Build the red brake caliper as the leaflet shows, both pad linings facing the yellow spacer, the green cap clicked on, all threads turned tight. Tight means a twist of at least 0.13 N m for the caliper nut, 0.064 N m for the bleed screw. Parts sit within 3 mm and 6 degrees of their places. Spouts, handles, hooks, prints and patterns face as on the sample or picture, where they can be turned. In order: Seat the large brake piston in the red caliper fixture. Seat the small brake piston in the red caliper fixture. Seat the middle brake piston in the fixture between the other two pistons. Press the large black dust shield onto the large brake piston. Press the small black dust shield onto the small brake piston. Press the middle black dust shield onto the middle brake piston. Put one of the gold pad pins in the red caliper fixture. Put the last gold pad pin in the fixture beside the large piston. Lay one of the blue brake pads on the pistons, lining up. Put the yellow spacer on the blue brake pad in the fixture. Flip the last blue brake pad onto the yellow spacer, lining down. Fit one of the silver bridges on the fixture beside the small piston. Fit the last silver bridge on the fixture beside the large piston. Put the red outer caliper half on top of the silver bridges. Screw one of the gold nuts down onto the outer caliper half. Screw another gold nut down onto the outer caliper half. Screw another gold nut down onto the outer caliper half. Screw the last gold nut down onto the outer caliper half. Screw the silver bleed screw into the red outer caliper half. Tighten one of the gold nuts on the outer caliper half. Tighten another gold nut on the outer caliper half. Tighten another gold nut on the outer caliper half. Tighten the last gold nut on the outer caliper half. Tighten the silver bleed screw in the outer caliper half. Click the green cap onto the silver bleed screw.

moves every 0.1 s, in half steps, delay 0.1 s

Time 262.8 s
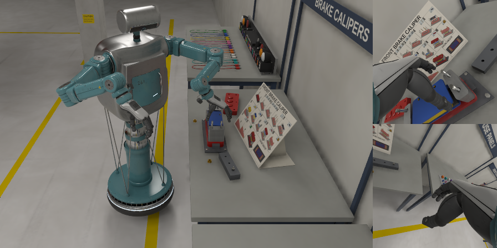C532 R458684542500600500582500443059t515510625i524584625m506584625e379664585 L548722640500600500400500499096t516513623i524395625m507395626e546665708

L530458600502506501500
L532466604502506501500
L532474606502504501500
L532482606500504500500e518486616
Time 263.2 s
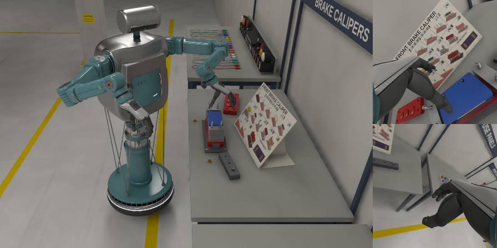C532 R458684542500600500582500443059t515510625i524584625m506584625e379664585 L554714661500600500400500503096t516513623i524395624m507394626e554661731

L532492606501506498500e508490619
L533498609503506500500e499500625
L533500609502506501500e487504628
L534500608
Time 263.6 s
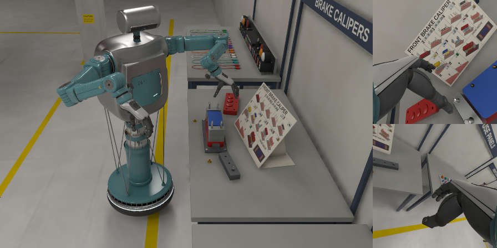C532 R458684542500600500582500443059t515510625i524584625m506584625e379664585 L561713684500600500400500508096t516513623i524395624m507394626e554660757

L534500608500504500500
L531506608500506500500
L532516606500506500500
L532528604500506500500
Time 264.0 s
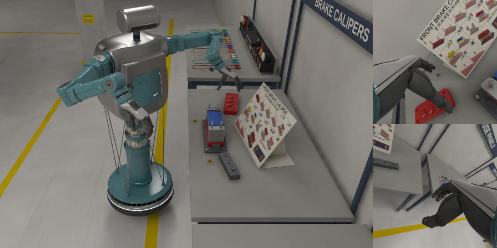C532 R458684542500600500582500443059t515510625i524584625m506584625e379664585 L568715707500600500401500512096t516513623i524395624m507394626e544663784

L531540598
L529552594503504500500
L528564589501506498500e436510565
L526572585500506500500e443512553
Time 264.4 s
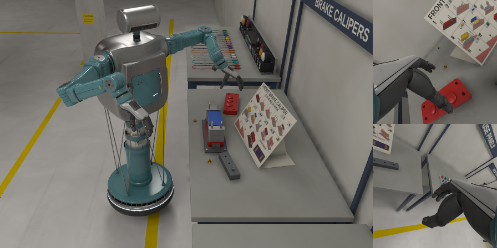C532 R458684542500600500582500443059t515510625i524584625m506584625e379664585 L573723724500600500401500515096t516513623i524395624m507394626e533665797

L523574578
L522572570500502500500
L516566550
L509554529
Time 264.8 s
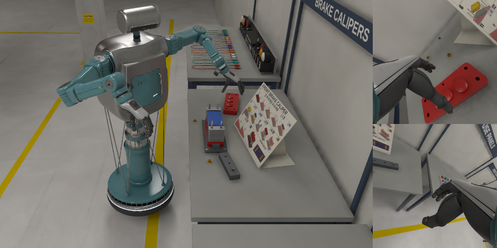C532 R458684542500600500582500443059t515510625i524584625m506584625e379664585 L578739740500600500402500518096t516513623i524395624m507394626e523666806

L502532511
L500510503
hold
hold
hold
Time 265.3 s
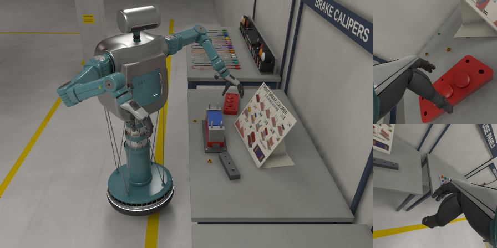C532 R458684542500600500582500443059t515510625i524584625m506584625e379664585 L579744743500600500402500518096t516513623i524395624m507394626e523666806

hold
hold
L501500498
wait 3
L498520499
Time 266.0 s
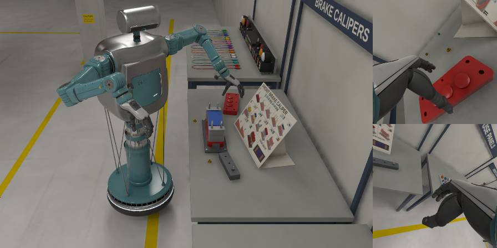C532 R458684542500600500582500443059t515510625i524584625m506584625e379664585 L579744742500600500402500518096t516513623i524395624m507394626e523666806

L497540500
L499548502
L500546500
L500544500
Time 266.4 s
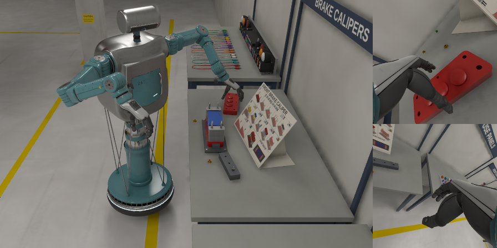C532 R458684542500600500582500443059t515510625i524584625m506584625e379664585 L579753742500600500402500518096t516513623i524395624m507394626e527667803

L498540499
L500526500
hold
hold
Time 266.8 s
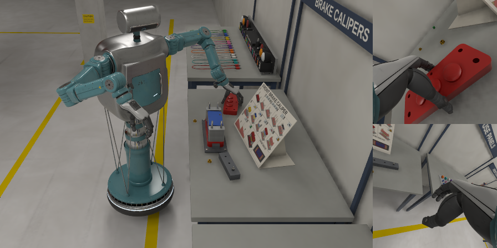C532 R458684542500600500582500443059t515510625i524584625m506584625e379664585 L579759742500600500402500518096t516513623i524395624m507394626e530667800

Lt499499501
hold
Lt499493502i500505501m500505500
L500502500t500493501
Lt500491501i500505500
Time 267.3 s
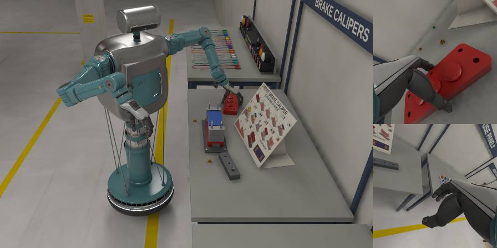C532 R458684542500600500582500443059t515510625i524584625m506584625e379664585 L579759742500600500402500518096t515510624i524398625m507396626e530667800

Lt500498501i500505500m500504500
Li500505500m500504499
Lt500501500i500506500
Li500505500m500504500
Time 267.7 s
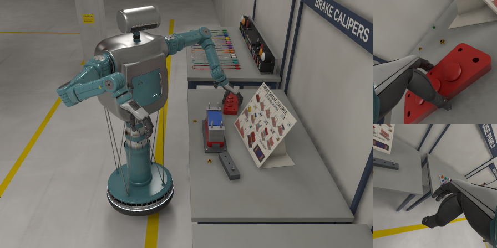C532 R458684542500600500582500443059t515510625i524584625m506584625e379664585 L578759742500600500402500518092t515509624i524403625m506401626e530667800

Lt501499500i499500500m500505500
Li500499500m500506500
Lm500505500
Lt500490502i500505501
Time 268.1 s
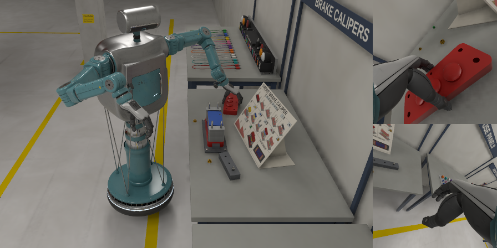C532 R458684542500600500582500443059t515510625i524584625m506584625e379664585 L579759742500600500402500518088t515508624i524405625m506406625e530667800

Lt501471503i499514501m500512500
Lt502453499i498523500m500521498
Lt502449496i498525499m499524496
Li498526499m499525496
L500500500499500502500t502452496
L502494501
